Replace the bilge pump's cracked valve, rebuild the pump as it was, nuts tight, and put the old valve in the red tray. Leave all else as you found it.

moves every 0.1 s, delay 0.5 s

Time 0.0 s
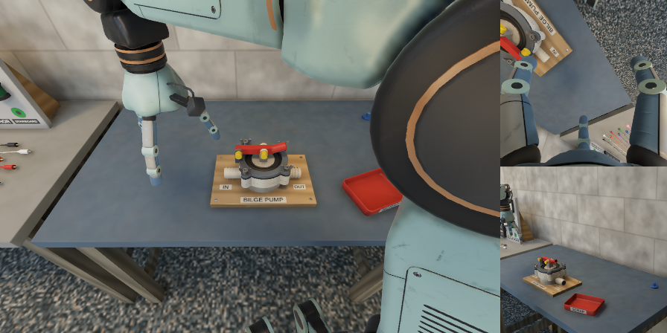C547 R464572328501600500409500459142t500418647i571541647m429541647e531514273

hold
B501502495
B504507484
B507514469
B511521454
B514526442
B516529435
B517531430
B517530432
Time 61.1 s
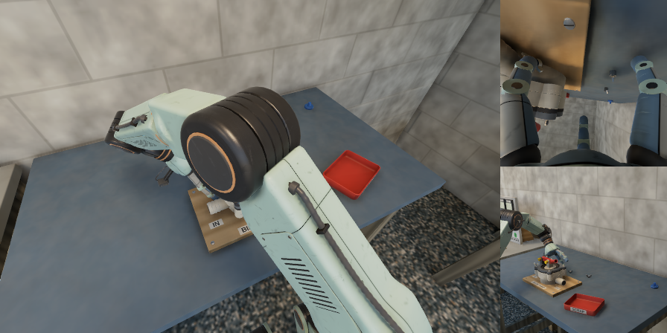C547 R474625359563575523490479597142t500418647i571541646m429541646e498542297

R494496500
R494493501
R495490503
R497489504
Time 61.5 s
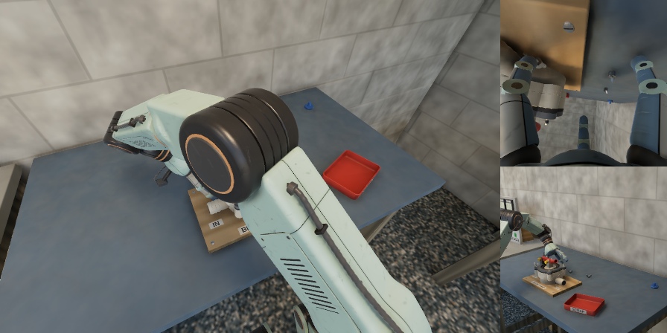C547 R473625359563575523490479597142t500418647i571541646m429541646e498543297

R499493503
hold
R500500500
hold
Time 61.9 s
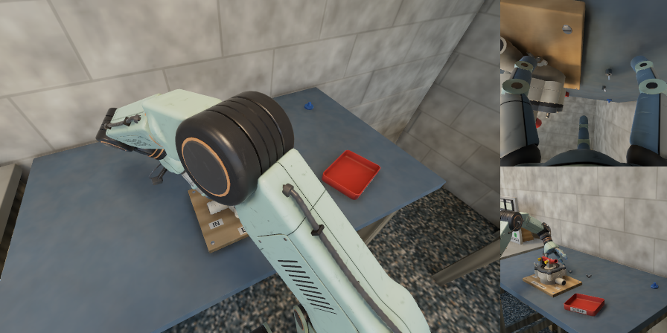C547 R470623359563575523490479597142t500418647i571541646m429541646e497544297

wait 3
R506501501
R512503503
R515504503
R514504503
R512503502
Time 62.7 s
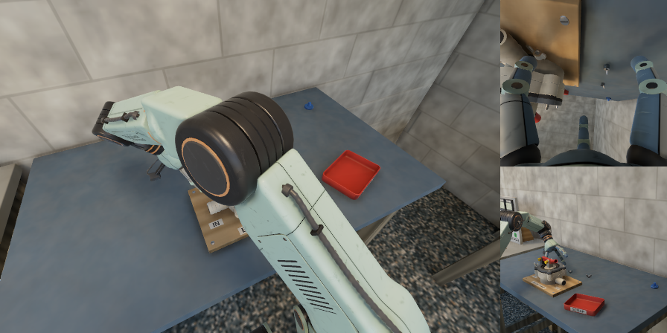C547 R470620360563575523490479597142t500418647i571541646m429541646e496544297

R509504501500501500500
R505504501
R503503501
hold
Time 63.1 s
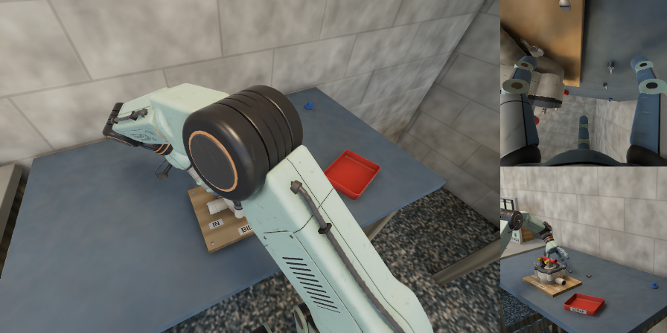C547 R475622361563575523490479597142t500418647i571541646m429541646e499542297

R500501500
R498501499
R497501499
R497500498
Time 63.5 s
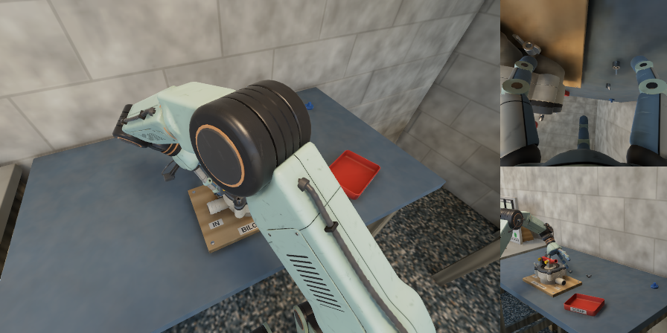C547 R478623362563575522491479597142t500418647i571541646m429541646e501541297

R497500497
R496500497
R496501498
hold
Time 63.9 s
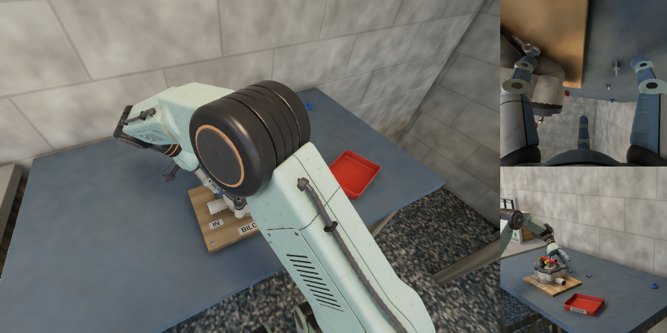C547 R478624362563575522491479597142t500418647i571541646m429541646e501541298

hold
R500500500
hold
hold
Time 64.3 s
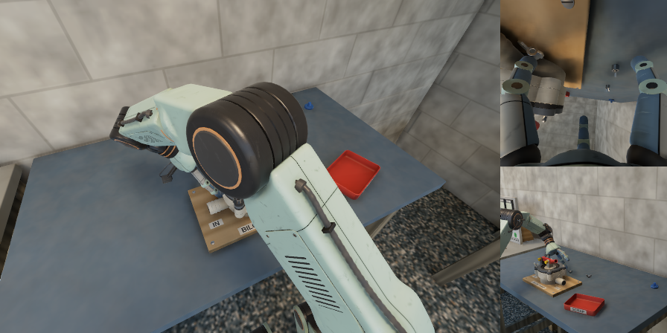C547 R476624361563575523490479597142t500418647i571541646m429541646e500541297

R501500501
R503501502
R502502501
R501503500
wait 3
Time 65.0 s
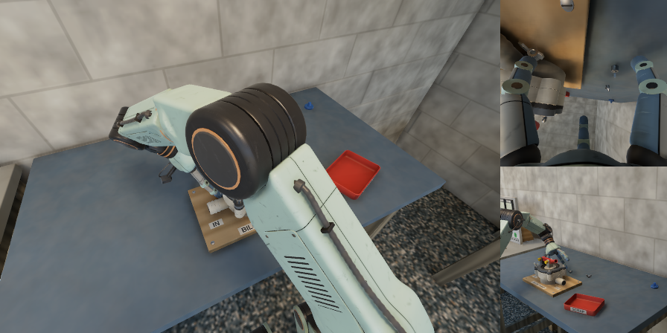C547 R476624361563575522491479597142t500418647i571541646m429541646e500541297

hold
hold
R499502500
R497502500
